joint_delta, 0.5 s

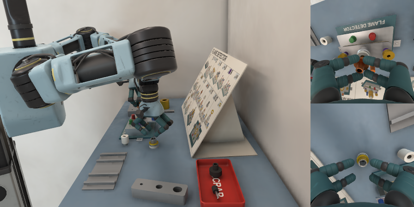R joints 107 40 -116 119 -86 71 126, 394 -124 43, 0 0 -100, -64 77 0, 28, tips 19 -22 109, 19 22 109, -19 22 109, -19 -22 109. L joints 108 33 -109 108 -73 67 120, 422 45 96, -3 -19 -98, 65 74 -16, 5, tips 18 8 107, 19 -13 112, -19 -6 105, -19 11 111. Torso joints 672. Base. Camera 82 -861 423, 39 87 -31, 90 -43 -8

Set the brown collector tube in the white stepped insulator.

R500500500500500500500501t500500500i500500500m500500500r500500500 L484497487502480482504495t500499499i500511492m500500500r500490493 B500500500
